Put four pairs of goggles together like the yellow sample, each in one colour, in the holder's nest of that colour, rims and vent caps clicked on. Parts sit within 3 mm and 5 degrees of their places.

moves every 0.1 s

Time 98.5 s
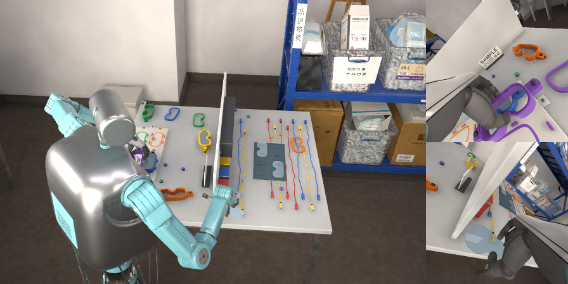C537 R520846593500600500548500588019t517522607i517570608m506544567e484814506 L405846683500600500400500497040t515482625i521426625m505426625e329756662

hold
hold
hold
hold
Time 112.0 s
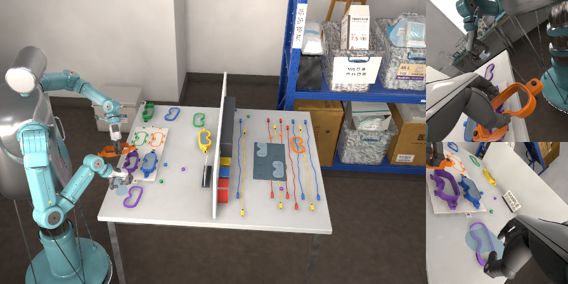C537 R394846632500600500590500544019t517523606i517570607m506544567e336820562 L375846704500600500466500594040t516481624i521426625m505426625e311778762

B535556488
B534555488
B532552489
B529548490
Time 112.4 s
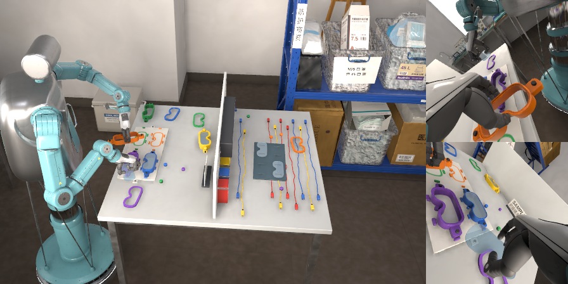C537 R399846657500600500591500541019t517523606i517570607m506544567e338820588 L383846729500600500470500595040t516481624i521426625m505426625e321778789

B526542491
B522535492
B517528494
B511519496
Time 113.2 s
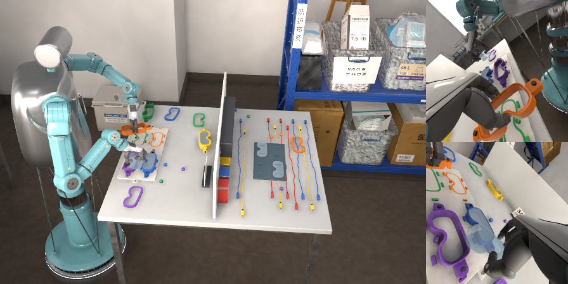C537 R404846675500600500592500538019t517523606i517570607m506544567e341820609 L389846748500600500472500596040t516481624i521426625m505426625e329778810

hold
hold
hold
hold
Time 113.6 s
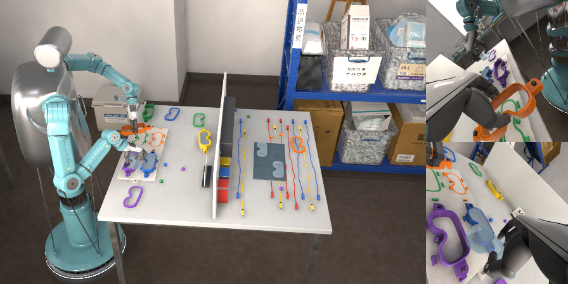C537 R403846675500600500592500538019t517523606i517570607m506544567e341820608 L389846748500600500472500596040t516481624i521426625m505426625e329778810

hold
R496503508500505500500 L506501501500493500500
R492507517500512499500 L514502501500485500500
R487511528500518499500e486508536 L522503503500475500500
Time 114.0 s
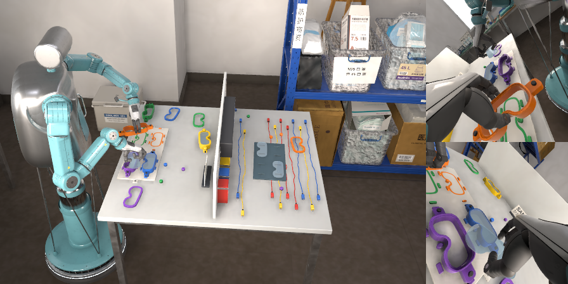C537 R401848680501600500596500528019t517523606i517570607m506544567e338821614 L393847748500600500459500591040t516481624i521426625m505426625e329778809

R484514535500523499500e496507537 L528504504500468500500
R485517536501523498500e504505534 L532504504500464500500
R487518532501521498500e506503530 L535504504500462500500t501490499m499503500
R491517521501514499500e503501521 L536504503500461499500
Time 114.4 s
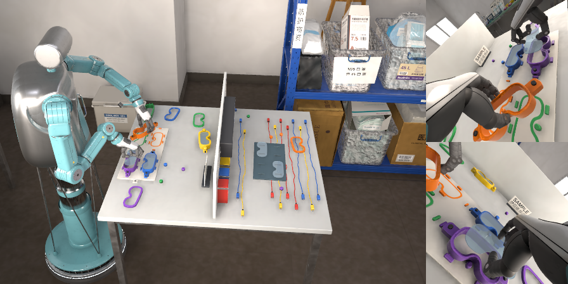C537 R395855694503600500600497497019t517522607i517570607m506544567e338823628 L406849750499600500419500559041t516482624i521426625m504425625e331781807

R494515511500507500500e499500512 L535505504500461499500
R498511504500503500500 L533506504500463499500
R499506501 L529508503500467500500
L520513502500476500500
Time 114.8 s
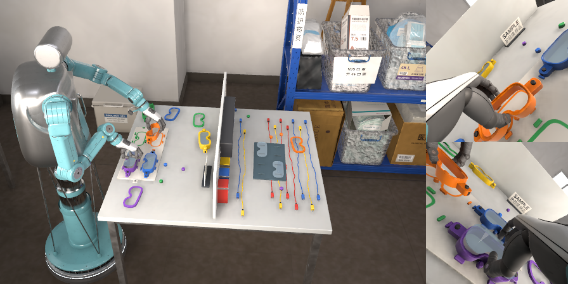C537 R394859696503600500600497493019t517523607i517570607m506544567e338823631 L419852751500600499401500514041t516482625i521426625m504426625e336790798

L512515502501486499500
L505512501501494499500
L502506501
hold
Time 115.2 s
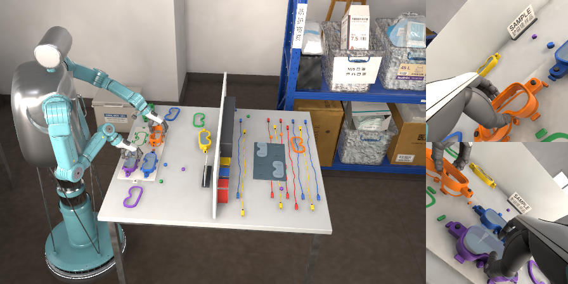C537 R394859695503600500600497493019t517523607i517570607m506544567e338823631 L421856752500600499400500505041t516482625i521426625m504426625e337794794

L500501500500500500500
hold
hold
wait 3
R500503501500500503500
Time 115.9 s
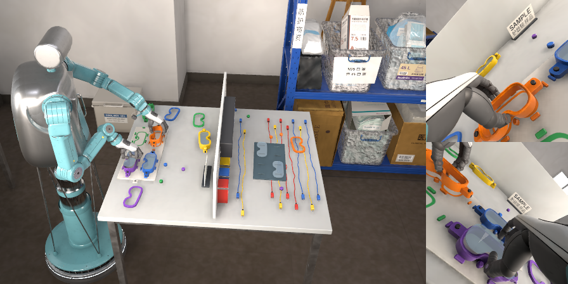C537 R394859695502600500600498493019t517523607i517570607m506544567e338823631 L421856752500600499400500505041t516482625i521426625m504426625e337794794

R499505501499499505500
R499505501499499504500
R499504500
hold
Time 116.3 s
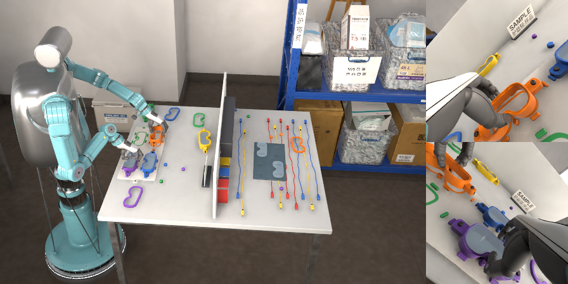C537 R394861696498600499600502494019t517523607i517570607m506544567e338823632 L421856752500600499400500505041t516482625i521426625m504426625e337794794

R500501500
R502500500
R503500500
hold
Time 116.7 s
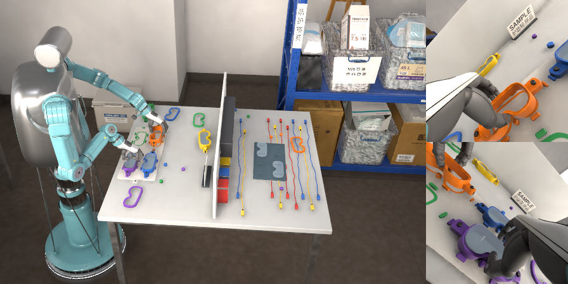C537 R395861696498600499600502494019t517523607i517570607m506544567e338823632 L421856752500600499400500505041t516482625i521426625m504426625e337794794

Rt500501499i501497499
R500500500t500501500i500499500
Rt500499500i500501500
Rt500498500
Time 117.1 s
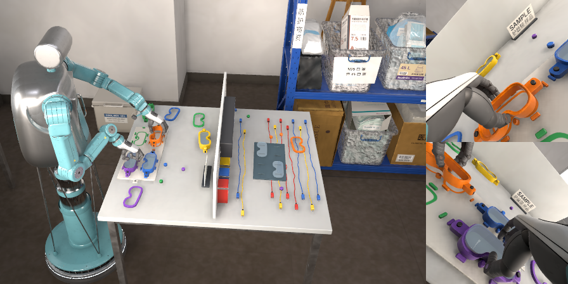C537 R395861696498600499600502494020t517522607i517571607m506544567e339823632 L421856752500600499400500505041t516482625i521426625m504426625e337794794

Rt500498500i500502500
Rt500497500i500503500 Lt500490498
hold
hold
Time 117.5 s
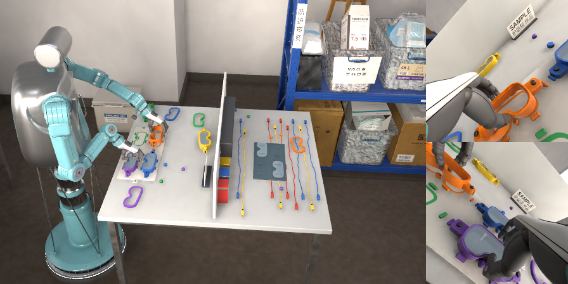C537 R395861696498600499600502494025t517519607i517574608m506544567e339823632 L421856752500600499400500505041t516482624i521426625m504426625e337794794

Rt499498500i499503500m500500503
Rt499497500i499504500m500500505
Rm500500505
Rm500500504
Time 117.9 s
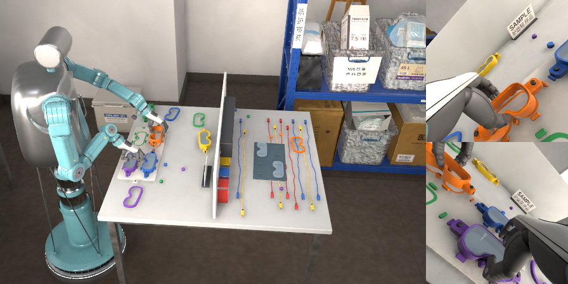C537 R395861696498600499600502494029t516516607i516577607m506543572e339823632 L421856752500600499400500505041t516482624i521426625m504426625e337794794

R500498500
R500489497
R500479492
R498480479500499499500
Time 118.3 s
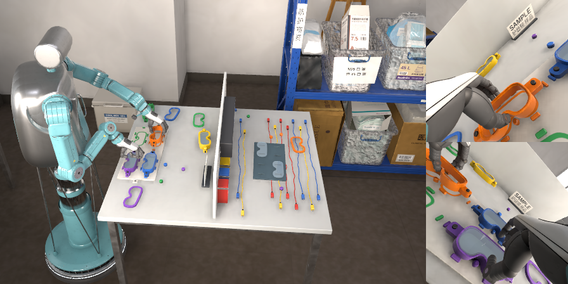C537 R395856693498600500600502494029t516516607i516578607m506543574e338823631 L421856752500600499400500505041t516482624i521426625m504426625e337794794

R497486468
R498492466500499499500e496497466
R499495473501499499500
R499498485
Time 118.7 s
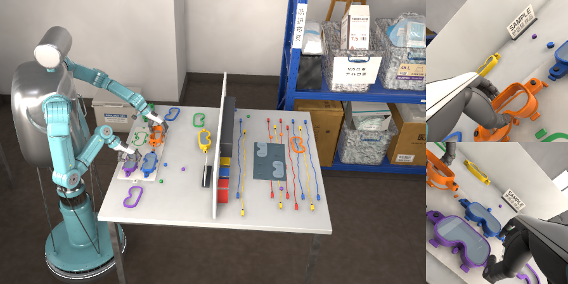C537 R394853681500600501600500496029t516516607i516578607m506543574e337822619 L421856752500600499400500505041t516482624i521426625m504426625e337794794

hold
hold
R500500500
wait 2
L500501498501501500500
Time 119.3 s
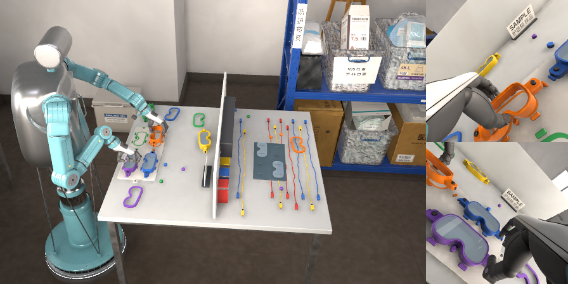C537 R394852681500600500600500496029t516516607i516578607m506543574e336822618 L421856752500600499400500505041t516482624i521426625m504426625e337794794

L501504497502502500500
L502506497
L501507499
L500507500
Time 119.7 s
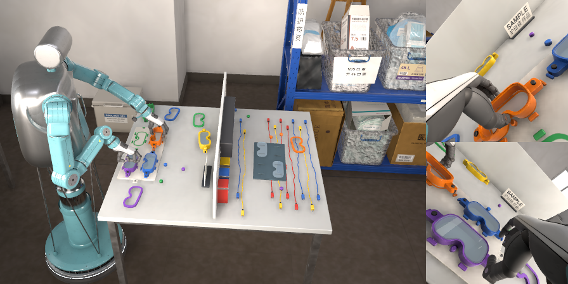C537 R394852681500600500600500496029t516516607i516578607m506543574e336822618 L422859751500600501400500507041t516482624i521426625m504426625e338795792

L500506500
L500505500
L500504500
Lt499490498i500506499m501504498
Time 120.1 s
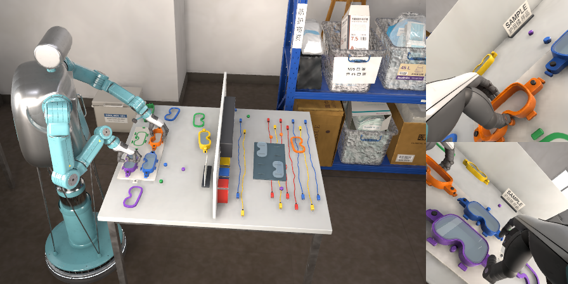C537 R394852681500600500600500496029t516516607i516578607m506543574e336822618 L422861751500600501400500507041t515482624i521426625m504426625e338796792

L500501500
hold
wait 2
Rt500500501i500501502m500500501
Rt501496508i500507510m499501512
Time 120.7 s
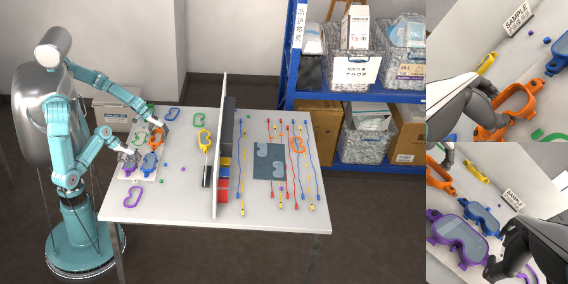C537 R394852681500600500600500496030t516516608i516579609m506543575e336822618 L422861751500600501400500507041t515482624i521426625m504426625e338796791

Rt503487515i501517516m499511532
Rt499478514i503521513m498540546
Rt499478507i505515506m499559536
Rt499486502i503506502m499543517
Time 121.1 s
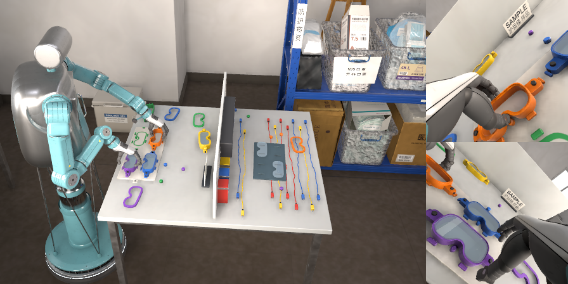C537 R394852681500600500600500496089t516492623i520602625m504590625e336822618 L422861751500600501400500507041t515482624i521426625m504426625e338796791

Rt499494500i502504500m500525502
Rt499498499i501503499m500511499
Rt499499500 Lt501490499m500504500
Rm500503500
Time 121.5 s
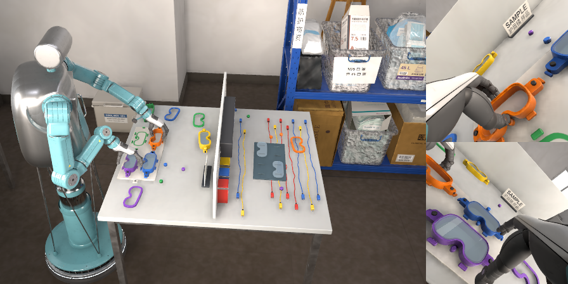C537 R394852681500600500600500496096t515488623i521602625m504606625e336822618 L422861751500600501400500507041t515482624i521426625m504425625e338796791

hold
hold
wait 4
R509500503500495500500t500509502i500498500m500495500 L500500500t500494499i500504499m500502499
R520501507500490500500t500515502i500493500m500490500 Lt500499500i500501500m500501500
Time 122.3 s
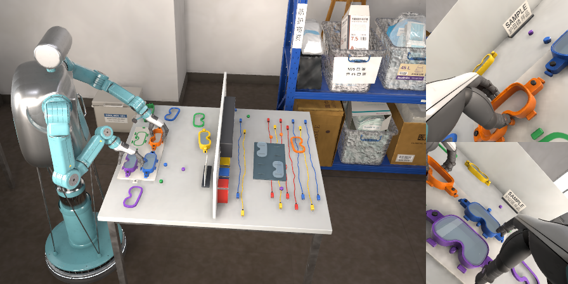C537 R396853681500600500600500500093t515492624i521598626m504604625e337822618 L422861751500600501400500507041t515482624i521426625m504425625e338796792

R533501512500484499500t500515501i500492499m500488500 Lt500501500i500499500m500499500
R541501516500479500500t500511500i500494499m500488500 Lt500501500i500499500m500498500
R547501518500475500500t500509499i500492499m500488500 Lt500502500i500498500m500498500
R550501519500474500500t500511500i500489500m500488500e552489498 Lt500503500i500497500m500497500
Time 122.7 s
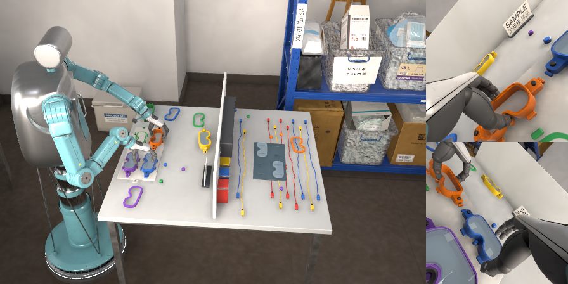C537 R413853688500600499595500530064t515508624i521588625m504588625e352821618 L422861751500600501400500507045t515484624i521424625m504423625e338796792

R551501520500473500500t500512500i500489500m500488500e553485500 Lt500505500i500496500m500496500
R551502520501473500500t500511500i501488500m500488500e550482503 Li500497500m500497500
R545507517501477500500t500509500i501488500m500488500
R536512513501482500500t500500499i500498500m500499500 Lt500501500
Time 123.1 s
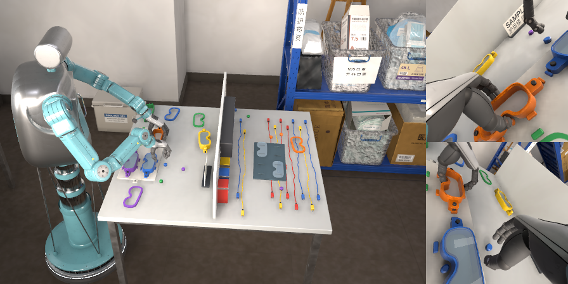C537 R433855695500600499579501561037t515521625i521573626m504573625e373814619 L422861751500600501400500507053t515488624i521420625m504420625e338796792

R521516508501489499500t500505499i500496499m500498499 Lt500499500
R508516503t500502500i500496500m500497500
R500511500500499500500i500496500m500495500 Li500499500
R499505500i500499500m499500500
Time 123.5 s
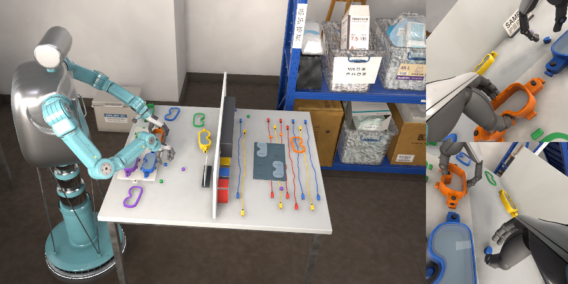C537 R436861697500600499575500566032t515523624i521570625m504570625e376812621 L422861751500600501400500507052t515487624i521420625m504420625e338796792

Rt500506499i500497499m500499499
Rt500501500i500499500m500499500
Rt500503500i500497500m500498500
Rt500506499i500495499m500497500
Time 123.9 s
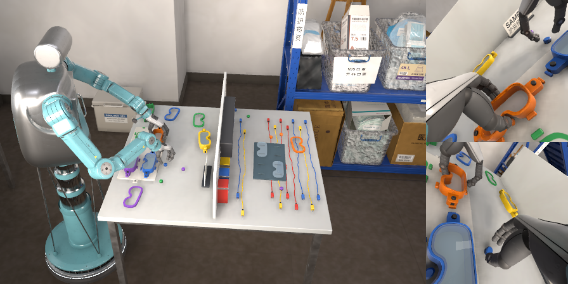C537 R436861697500600500575500566027t515526624i521567625m504569625e376812621 L422861751500600501400500507052t515487624i521420625m504420625e338796792

Rt500499500i500501500m500500501
hold
Ri500504501m500501500
R500502500 L500494501
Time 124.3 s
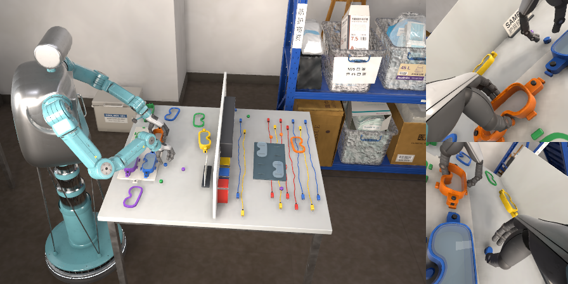C537 R436861697500600500575500566029t515525624i521569625m504569625e376812621 L422861751500600501400500507052t515487624i521420625m504420625e338796792

R501504499501500500500 L499484503
R501507499 L496480514t500501500i500499500m500499500
R500509499 L490484532
R499509501t500505500i500495500m500495500 L485492547
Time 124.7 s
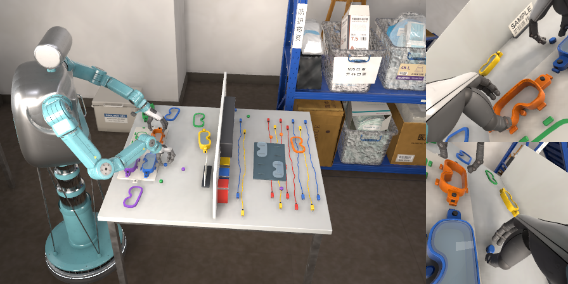C537 R436864697500600501575500566029t515525624i521569625m504569625e376813621 L419854760501600501400500507053t515488624i521419625m504419625e335792797

R500508501 L483496554
R500506500i500494500m500495500 L482498557499499500500
Rt500503500i500494500m500495500 L482499557e475479524
Rt500503500i500494500m500495500 L482499557
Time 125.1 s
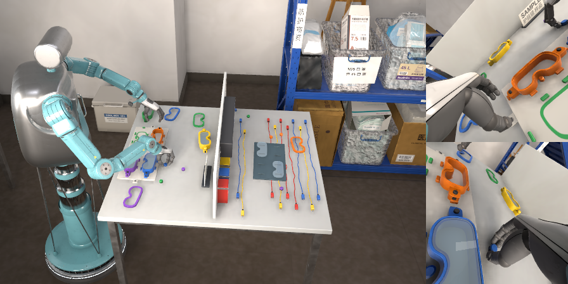C537 R436866697500600501575500566017t515530624i521561626m504562625e375813622 L412853783501600500400501506054t515488624i521419625m504419625e323785808

Rt500503500i500494500m500495500 L482499557
Rt500504500i500494500m500495500 L482499558500499501500
Rt500499500i500499499m500495500 L482498558
Rt500502500i500497499m500500499 L483499555
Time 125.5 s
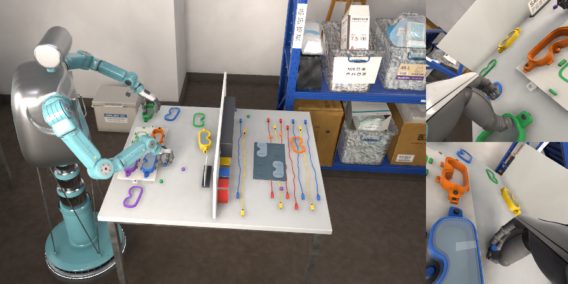C537 R436865697500600501575500566013t515529625i522558626m504557626e375813622 L404852807500600500400500505054t515488624i521419625m504419625e315777815

Rt501507498i499495498m500500499 L484501550
Rt501509498 L488505539
Rt500507499 L493512523
Rt500506499m500498500 L497513510500500500500
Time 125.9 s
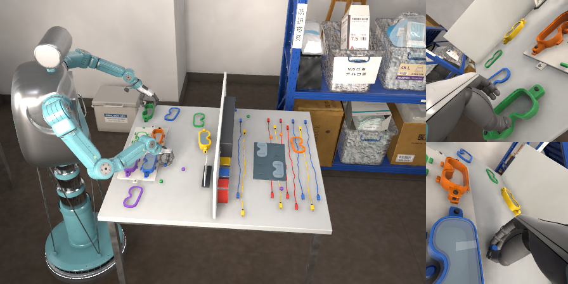C537 R436866697500600500575500566012t515531625i521558626m504559625e375813622 L400855821500600500400500505054t515488624i521419625m504419625e312775816

hold
Rm500498499 L500502500
hold
hold
hold
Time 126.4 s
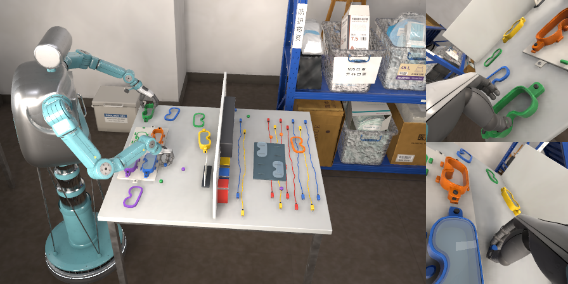C537 R436866697500600500575500566012t515531625i521558626m504558625e375813622 L400857821500600500400500505054t515488624i521419625m504419625e312776815

R499491501500501500500t500506498 L502503499
R498482503500502500500 L504506498
R492474509500507500500t500507498 L503510498
R485471518500513500500 L501512499t500497500i500503500m500503500
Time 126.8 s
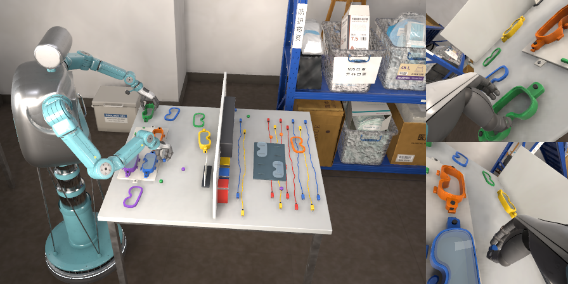C537 R434858699500600501579500561012t515531624i521558626m504558625e375813623 L401859820500600500400500505053t515488624i521419625m504419625e314777814

R476477528500521500500t501507498e485510531 L500512500t500495500i500505500m500505500
R471487534500527500500t501508498i500495498e486508538 L500510500t500495500i500505500m500505500
R470496534500527499500i500494498e485506541 L500507500t500496500i500505500m500505500
R475501530500524499500e483505539 Lt500496500i500504500m500505500
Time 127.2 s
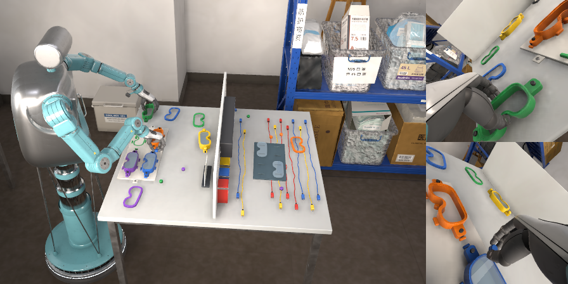C537 R423853713501600501595499530011t515531624i521557625m504559625e369817636 L401863820500600500400500505043t515483624i521425625m504425626e315780813

R482507521500516500500 Lt500501500i500504500m500501500
R490510512500509500500 Lt500497500i500501500
R496510504 Lt500492499i500502500m500501499
R499506501 Lt501491499i500503500m500502499
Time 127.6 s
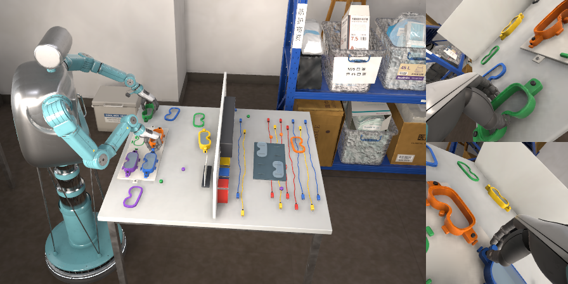C537 R419856717501600501598499518011t515531624i521557625m504559625e365818645 L401863820500600500400500505042t515482624i521425625m504425625e315780813

R500503500500500500500 Lt501491499i500505499m500504499
hold
Lt500492499
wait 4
R497502500501499500500
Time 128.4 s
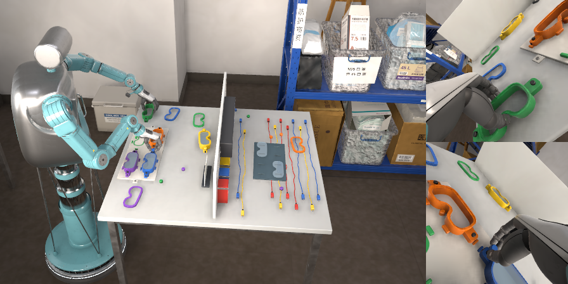C537 R419857717501600501598499518011t515531624i521557625m504559625e364818645 L401863820500600500400500505041t515482624i521426625m504426625e315780813

R495504500
R496505499
R498504499
R500504500
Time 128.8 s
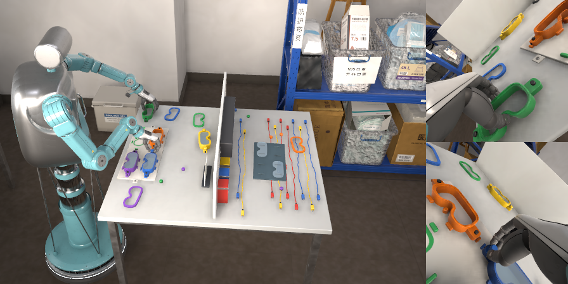C537 R417858717501600502598499519011t515531624i521557625m504559625e363818644 L401863820500600500400500505041t515482624i521426625m504426625e315780813

R500503500
R500502500
hold
hold
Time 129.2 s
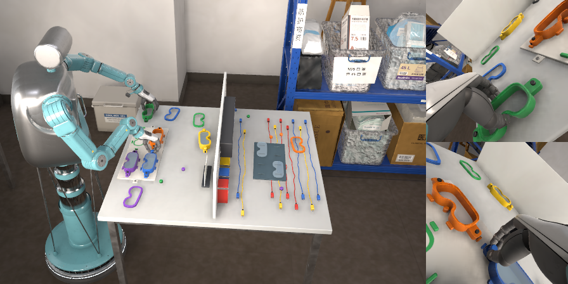C537 R417859717501600502598499519011t515531624i521557625m504559625e363818644 L401863820500600500400500505041t515482624i521426625m504426625e315780813

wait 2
Rt501504499i500498499
Rt500501500i500499500m500499500
Rt500499500i500501500m500501500
Rt500498500i500501500m500502500
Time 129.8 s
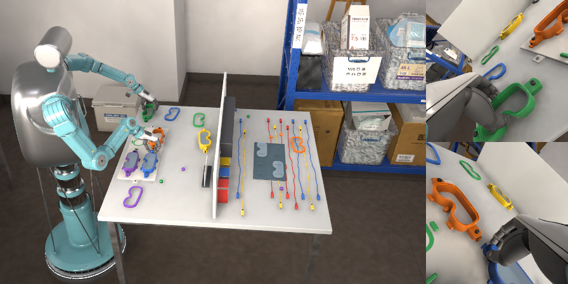C537 R418859717501600502598499519013t515530624i522558626m504559625e363818644 L401863820500600500400500505041t515482624i521426625m504426625e315780813

Rt500498500i500502500m500503500
Rt500497500i500503500m500503500
Rt500498500m500503500
Rt500501500i500504500m500503500
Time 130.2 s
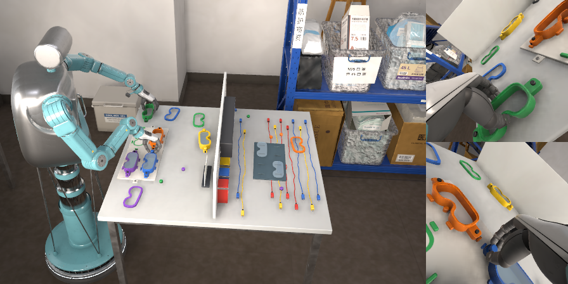C537 R417859717501600502598499519019t515527624i522561626m504562625e363818644 L401863820500600500400500505041t515482624i521426625m504426625e315780813

hold
hold
Ri499501500
R500499500
R500497500t500495500i500505500m501505500
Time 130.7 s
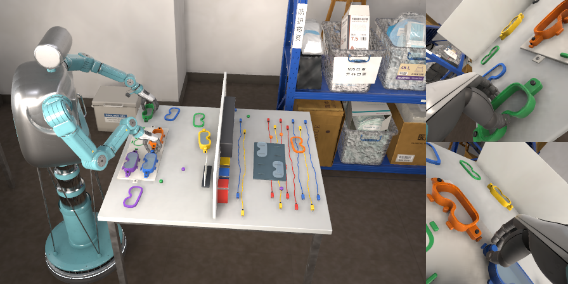C537 R417859717501600502598499519020t515529624i521564626m504565625e363818644 L401863820500600500400500505041t515482624i521426625m504426625e315780813

R500493500
R503492500500500501500
R509492500499500503500m500501500
R515494500498500505500
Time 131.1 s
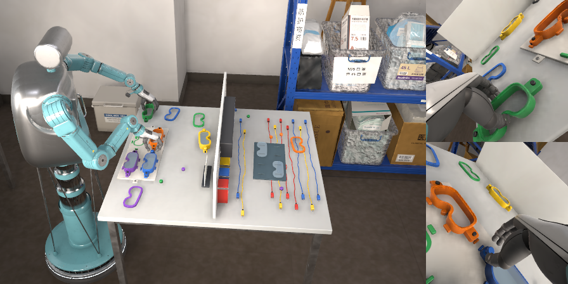C537 R419856717499600501598501519030t515524624i521569626m504569625e365818645 L401863820500600500400500505041t515482624i521426625m504426625e315780813

R518497500498500505500
R514502500498500505500
R507505500
R502507500
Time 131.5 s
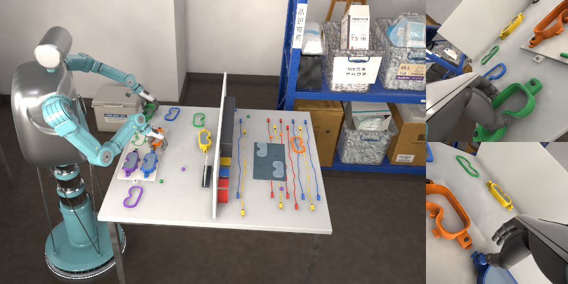C537 R424856717493600499598507519030t515524624i521569626m504569625e369815648 L401863820500600500400500505041t515482624i521426625m504426625e315780813

R500508500
R500511499
R499514499t501501500
R499516498
